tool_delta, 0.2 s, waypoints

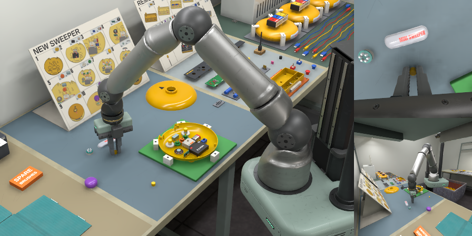R -193 1098 1377, 0 100 0, 90 0 43, 11. Base. Camera 1112, 0 58 82, 100 0 0

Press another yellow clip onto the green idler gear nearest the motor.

R500500497500500500489 B500500500
